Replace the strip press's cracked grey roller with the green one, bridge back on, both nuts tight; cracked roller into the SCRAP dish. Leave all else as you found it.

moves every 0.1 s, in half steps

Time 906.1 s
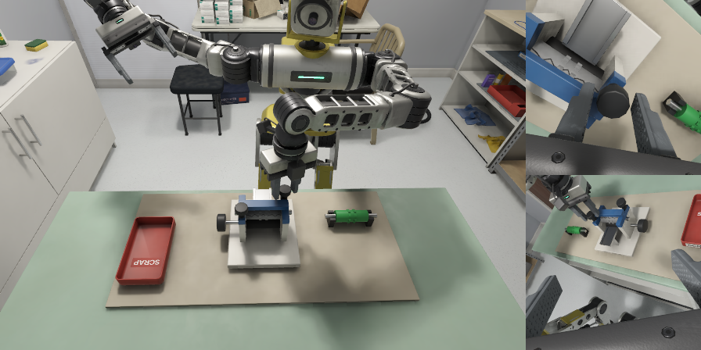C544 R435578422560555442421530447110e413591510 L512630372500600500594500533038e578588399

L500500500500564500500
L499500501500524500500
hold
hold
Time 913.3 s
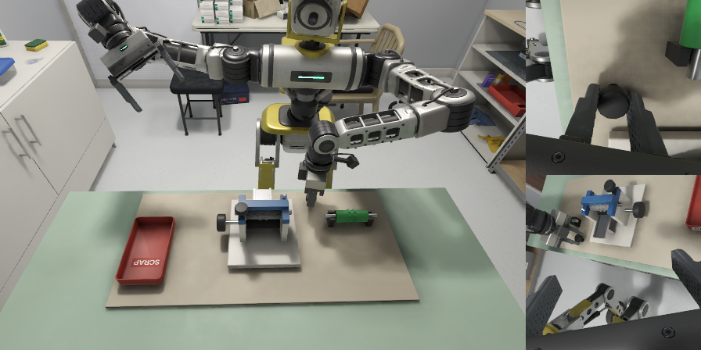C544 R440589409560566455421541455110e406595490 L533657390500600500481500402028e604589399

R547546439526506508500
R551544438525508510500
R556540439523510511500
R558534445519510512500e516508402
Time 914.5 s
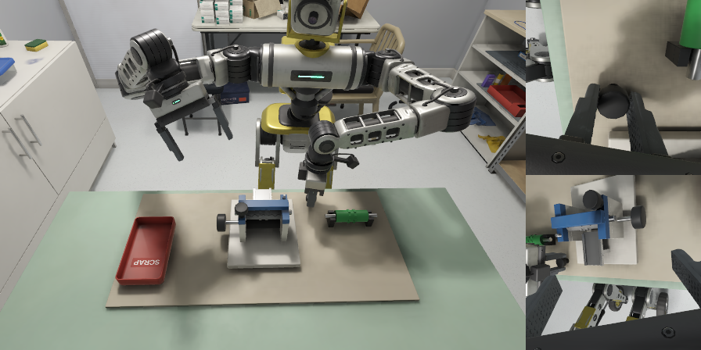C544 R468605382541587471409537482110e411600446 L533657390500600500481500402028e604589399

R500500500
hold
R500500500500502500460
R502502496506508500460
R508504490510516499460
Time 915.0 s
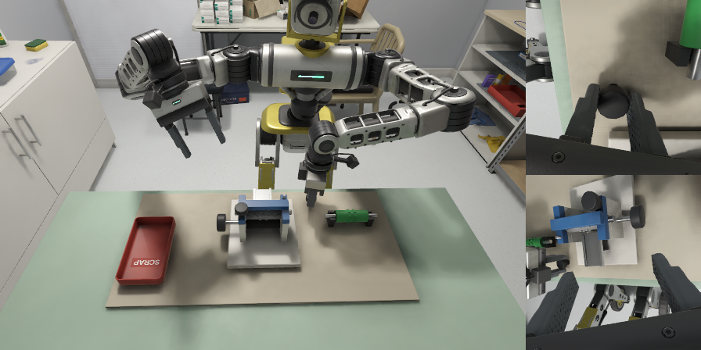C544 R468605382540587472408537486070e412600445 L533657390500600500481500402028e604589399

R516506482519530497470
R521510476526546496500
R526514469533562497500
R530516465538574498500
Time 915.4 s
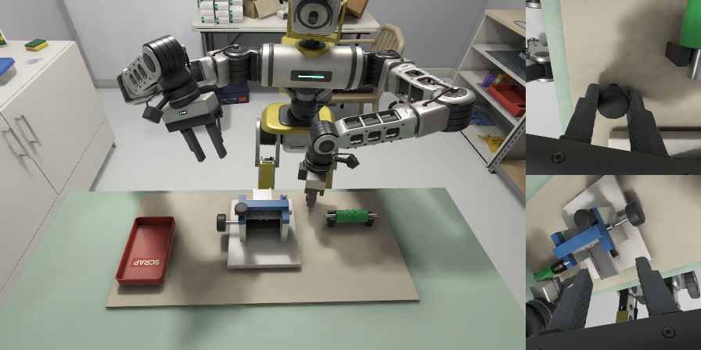C544 R473608376532592477412538528044e416598437 L533657390500600500481500402028e604589399

R533520462538580498500
R533522462537584499500
R530522465534586502500
R529522466530586503500e542470463
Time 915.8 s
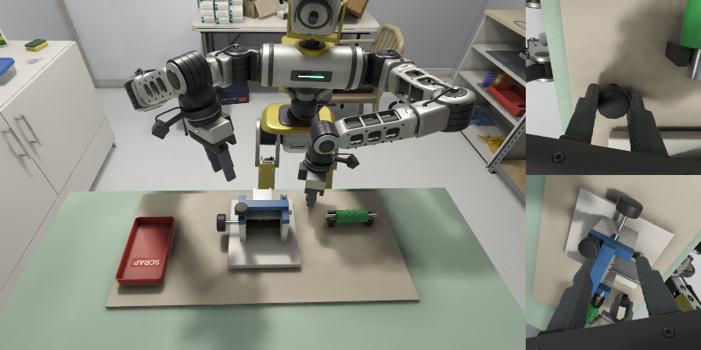C544 R479612368521597486447523582044e426595425 L533657390500600500481500402028e604589399

R527524467527586506500e540466470
R524524470525588507500e543466470
R524524473522588510500e545472470
R521524476519586510500e544466477
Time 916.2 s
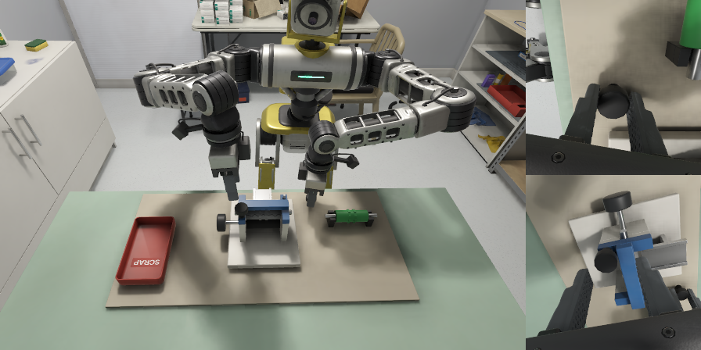C544 R485618362508599494507505600044e435588418 L533657390500600500481500402028e604589399

R518524481515578511500e539472481
R512520484509566510500e533472486
R508514490507546507500e525478491
R503508494504530504500
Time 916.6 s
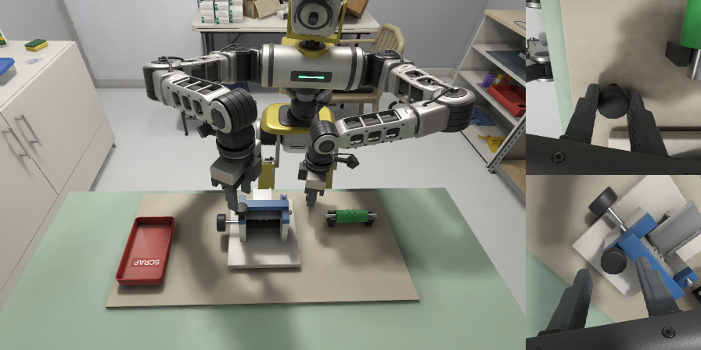C544 R487621359501600499545500589044e442582414 L533657390500600500481500402028e604589399

R503504497501516501500
R501502499
hold
hold
L500502500500502500516
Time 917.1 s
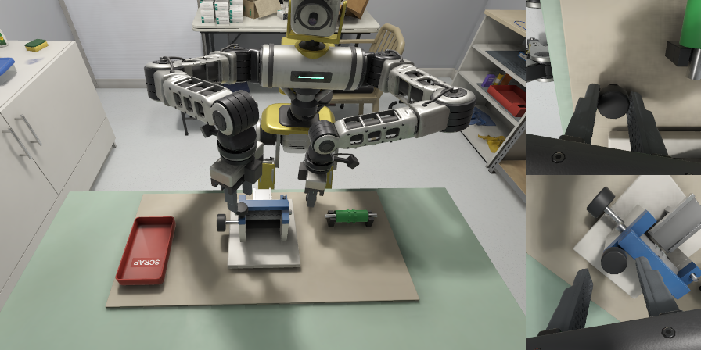C544 R487622359500600500552500586044e443582414 L533657390500600500481500402028e604589399

hold
L500502500500500500500
L500500500
R500502500 L500494500
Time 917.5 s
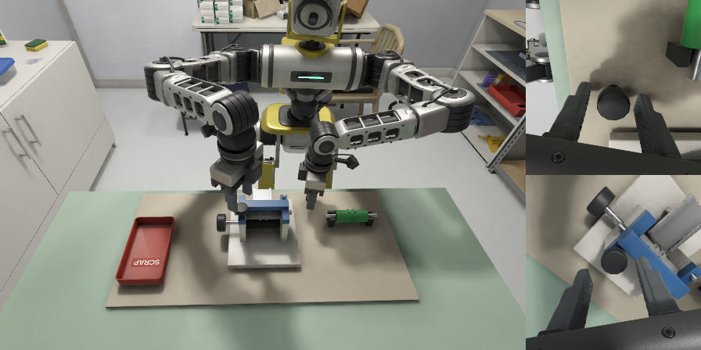C544 R487622359500600500552500586044e443582414 L533658390500600500480500402044e604590399

R500510500501502501500 L500480500
R501522501501506501500 L500462500
R501534501500510500500 L499442499
R500536500499510499500 L499438499
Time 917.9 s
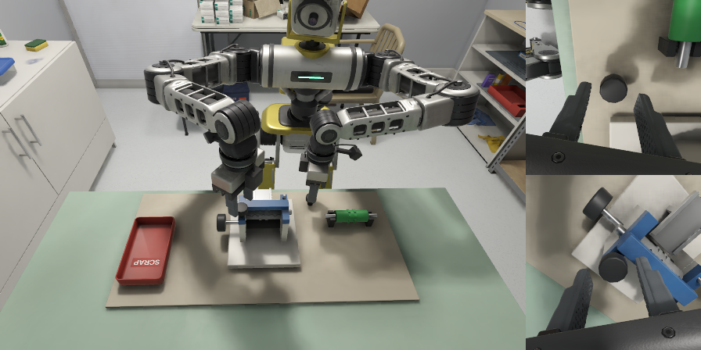C544 R487627359500600500556500583044e443584414 L533648390500600500480500402044e604586400

R500528500500508500500 L500450500
R501518501500506500500 L501470501
hold
L500498500
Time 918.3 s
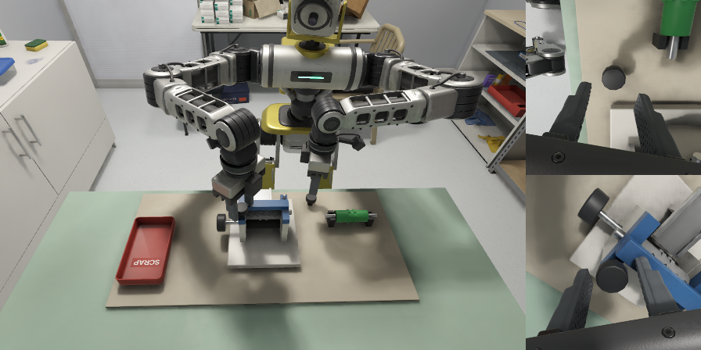C544 R487630359500600500559500581044e442586414 L533643390500600500480500402044e604582401

R499500499
hold
R500500500500500500460
R500500500500500500460
R500500500500500500467
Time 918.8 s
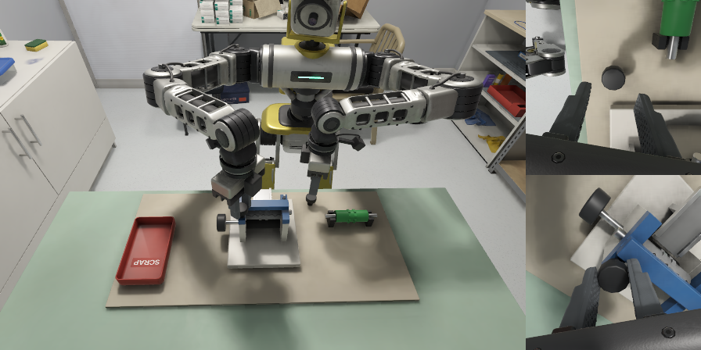C544 R487630359500600500559500581028e442586414 L533643390500600500480500402044e604583401

hold
R501500501500478500500 L501498499500504500500
R500500500500434500500 L500494497500512503500
R501500501500400500500 L502486496500524506500
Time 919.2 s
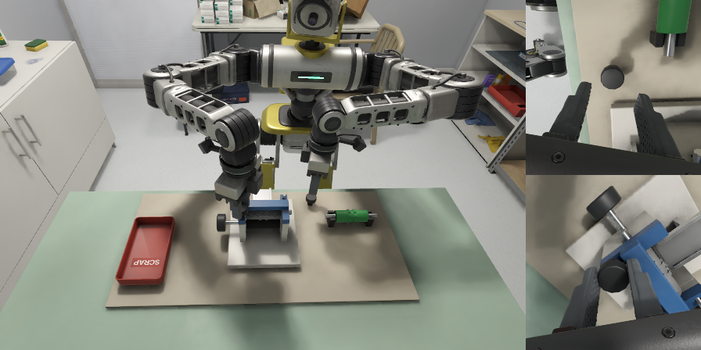C544 R487630359500600500541500591028e442586414 L533642390499600500476500403044e605583401

R501500501500388500500 L505476493498540507500
R501500501501386501500 L505468490497556508500
R501500501501386501500 L505462488495570512500
R501500501500386500500 L506458486494578514500
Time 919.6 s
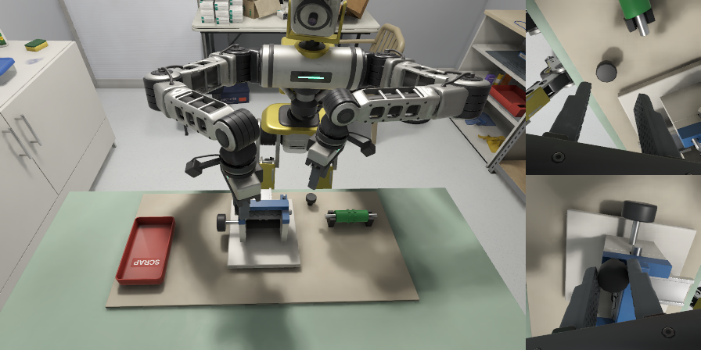C544 R487630359500600500460500592028e442588413 L534636388492600500441495419044e609583402

R500500503503384500500 L506460486491580514500
R500500503503384500500 L505466488489578512500
R500500503501386501500 L505474488487578512500
R500500503501386501500 L505480485485578513500
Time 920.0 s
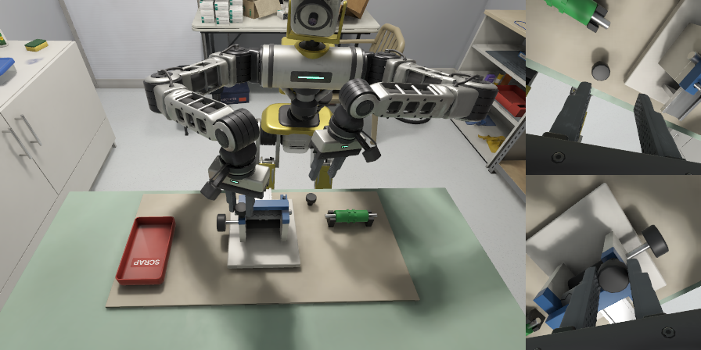C544 R487630358500600500405500532028e442589413 L535629385482598500408483465044e614585403

R500500503501386501500 L506486486482578513500
R500500503501386501500 L506488486479578513500
R498500504501386501500 L505490488478578514500
R498500504501384501500 L505490488477578513500
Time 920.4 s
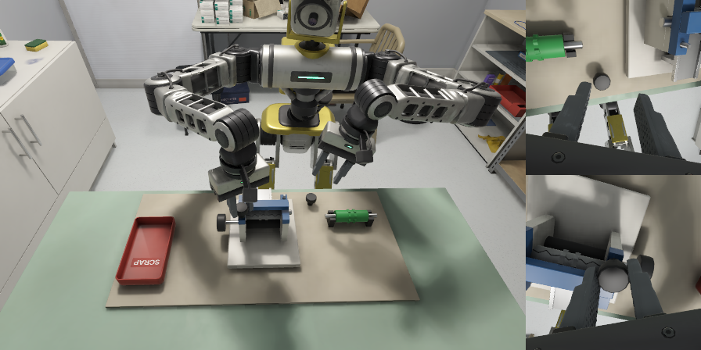C544 R488630359501600500418500442028e442590413 L537626381470596500409472530044e619589404

R498500504501384501500e500496500 L506488486474576513500e519514507
R497500503501386501500 L506488486472576514500e521512508
R497500503500386503500 L506488486471574513500
R497500503500386503500 L505488488468574512500
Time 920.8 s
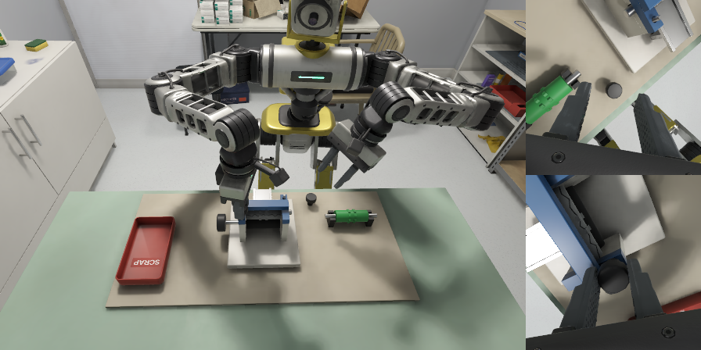C544 R488630359500600500489500401028e442590413 L538623378461592499442476578044e623593405

R497500503499386501500 L504488486465574512500
R497500503500386500500 L505490488467568511500
R499500501500386500500 L505490490470560511500
R499500501500386500500 L503492492475548509500
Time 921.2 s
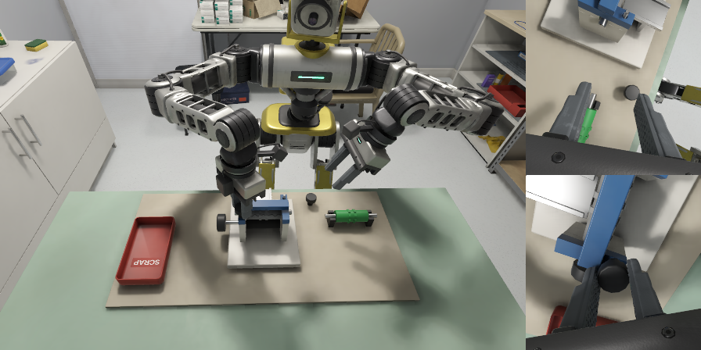C544 R488630359500600500566500425028e442591413 L539621376452588499487494599044e626597406

R497502500500386500500 L503496494483532505500
R497502500500386500500 L502496496490518504500
R497502500500386500500
R499502501500386500500
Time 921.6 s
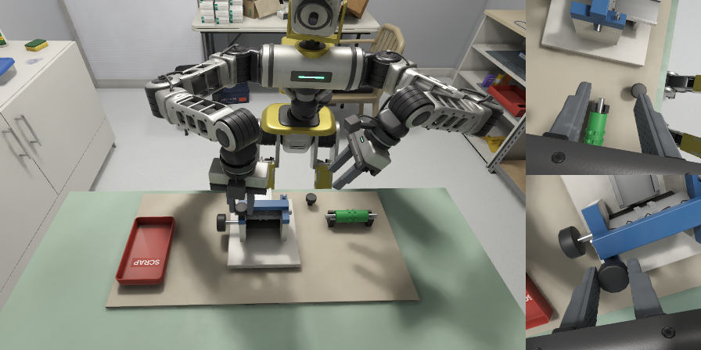C544 R487630359500600500600500499028e442592413 L539620375450587499498500600044e626598407

R500502500500386500500
R500502500500406500500
R500502500500450500500
R500502500500484500500
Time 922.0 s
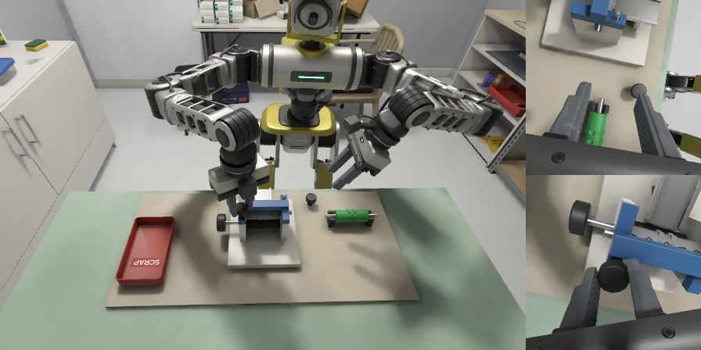C544 R487630359500600500587500549028e442592412 L539620375450587499498500600044e626598407

hold
hold
R500502500500502500510
hold
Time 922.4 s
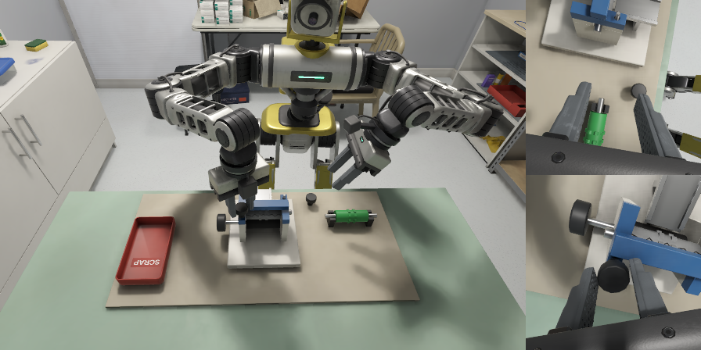C544 R487630359500600500586500550038e442592412 L539620375450587499498500600044e626598407

hold
hold
R500498500500522500500
R500498500500564500500
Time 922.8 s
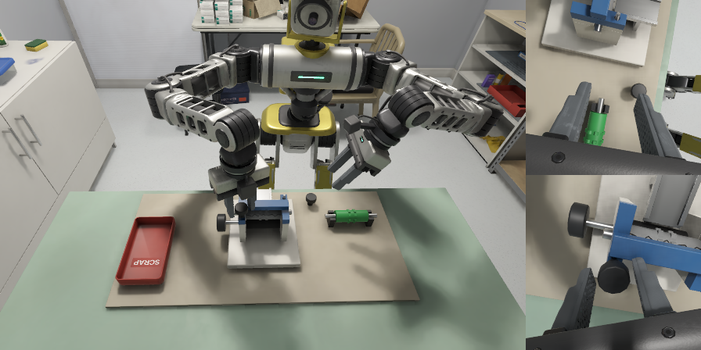C544 R487630359500600500592500539038e442592412 L539620375450587499498500600044e626598407

R500500500500598500500e500492500
R500500500500612500500
R500500500500614500500
R500500500500614500500
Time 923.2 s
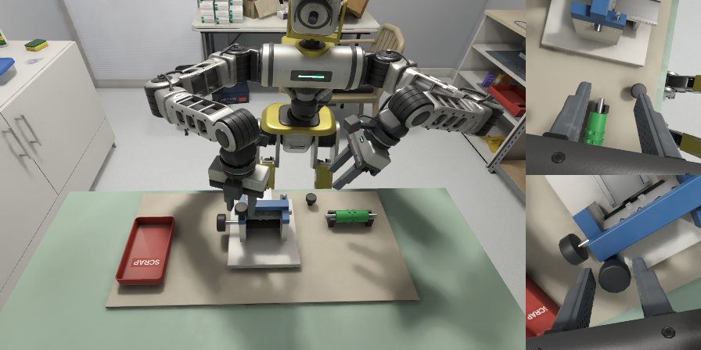C544 R487630359500600501592501461038e442591413 L539620375450587499498500600044e627598407

R500500500500614500500
R500500500500614500500
R500500500500616500500
R500500500499616501500
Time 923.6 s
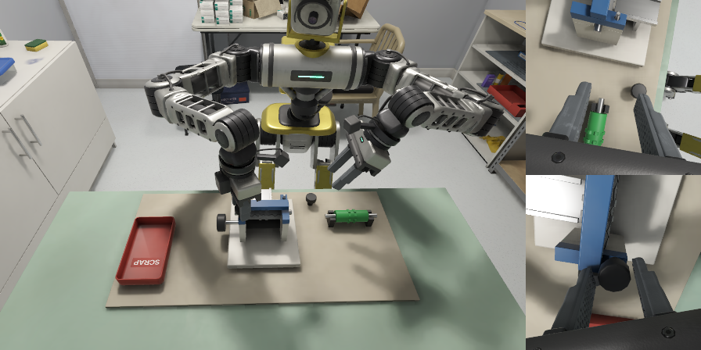C544 R487630359500600501532501405038e442591413 L539620375450587499498500600044e627598407

R500500500499614501500
R500500500500614500500e497488506
R500500500499614499500
R500500500500614500500
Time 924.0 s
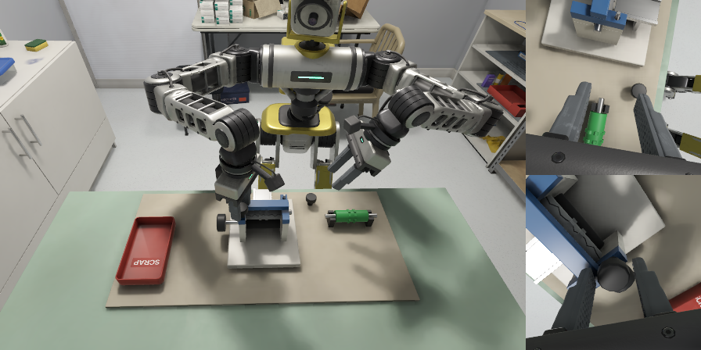C544 R487630359500600500451500413038e442589413 L539620375450587499498499600044e626598407

R500500500500614500500
R500500500500614500500
R500500500499614501500
R500500500499614501500
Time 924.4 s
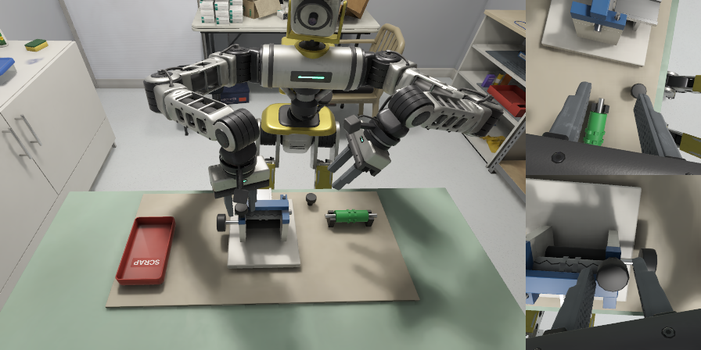C544 R487630359500600500402500478038e442589413 L539620375450587499498500600044e626598407

R500500500500614500500
R500500500500614500500
R500500500500614500500
R500500500500614500500
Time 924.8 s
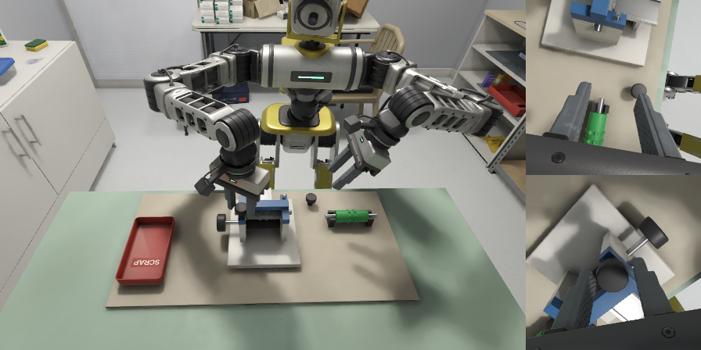C544 R487630359500600500418500558038e442588413 L539620375450587499498500600044e626598407

R500500500500614500500
R500500500500614500500
R500500500500594500500
R500500500500550500500
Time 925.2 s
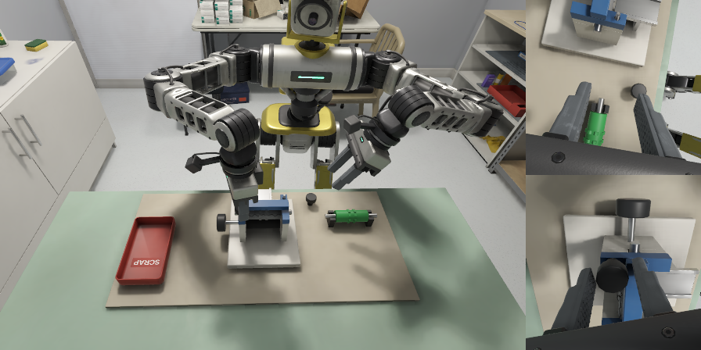C544 R487630359500600500473500596038e442588413 L539620375450587499498500600044e626598407

hold
hold
R500500500500500500462
hold
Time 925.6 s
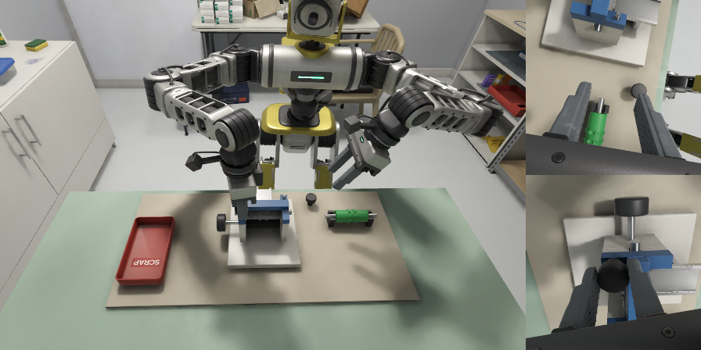C544 R487630359500600500479500598028e442588413 L539620375450587500498500600044e626598407

hold
hold
R500500503500494500500
R500500503500458500500
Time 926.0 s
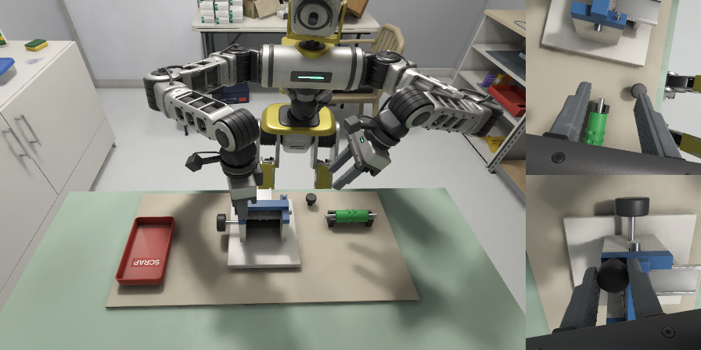C544 R487630359500600500475500597028e442588413 L539621375450587500498499600044e626598407

R500500503500414500500
R500500503500390500500
R500500503500384500500
R500500503501384501500
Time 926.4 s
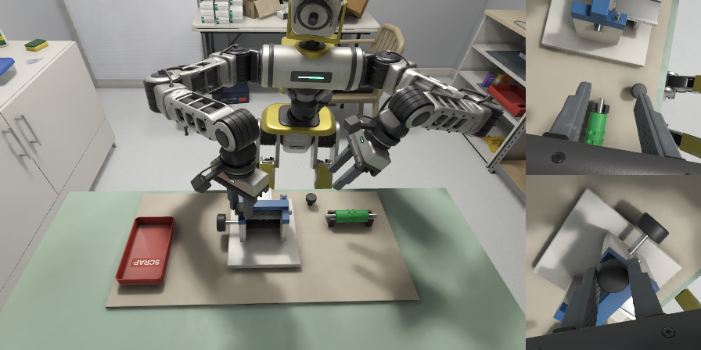C544 R487630359500600500414500551028e442589413 L539621375450587500498499600044e626598407

R500500503501384501500
R500500503501384501500e501500499
R500500503501384501500
R500500503501384501500
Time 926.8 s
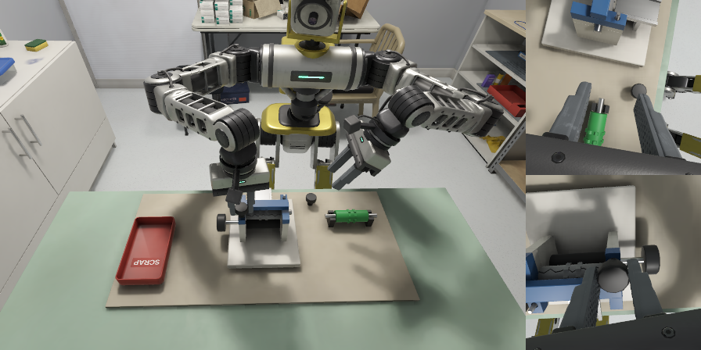C544 R487630359500600500404500471028e442589413 L539620375450587499498500600044e626598407

R500500503501384501500
R500500503501384501500
R499500501501384501500
R499500501501384501500
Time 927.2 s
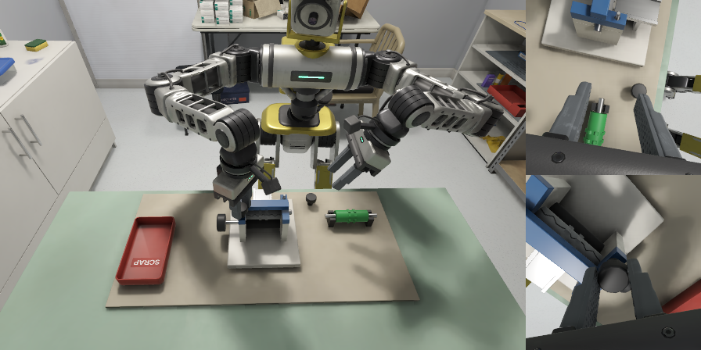C544 R487630359500600500458500409028e442590413 L539620375450587499498500600044e626598407

R499500501500384500500
R499500501500384500500
R499500501500386500500
R499500501500386500500
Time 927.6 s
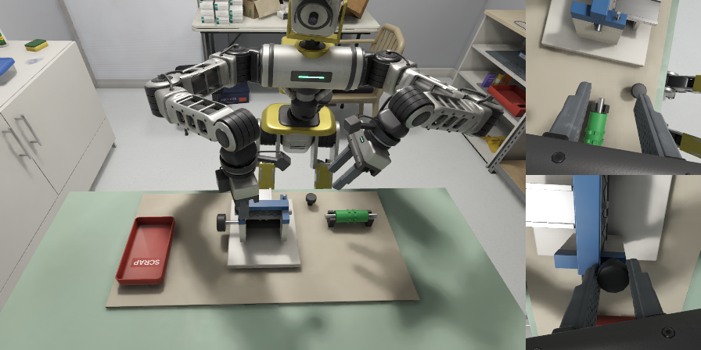C544 R487630359500600500540500408028e442591413 L539620375450587499498500600044e627598407

R499502501500386500500
R499502501500386500500
R499502501500386500500e499496501
R499502501500386500500
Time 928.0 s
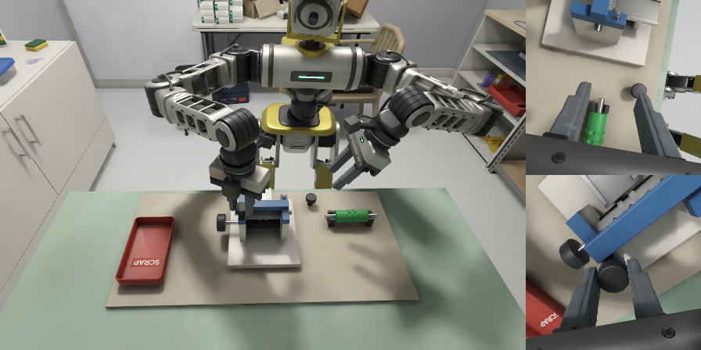C544 R487630359500600500595500468028e442591413 L539621375450587499498500600044e626598407

R499502501500386500500
R499502501500384500500
R499502501500390500500
R499502501500428500500
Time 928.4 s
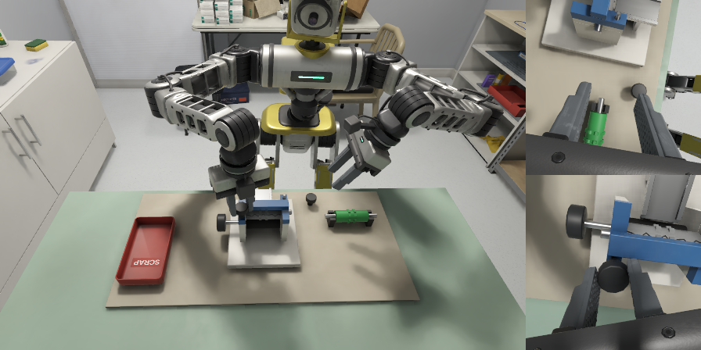C544 R487630359500600500589500545028e442592413 L539620375450587499498500600044e626598407

R499502501500472500500
hold
R499502501501500501500
hold
hold
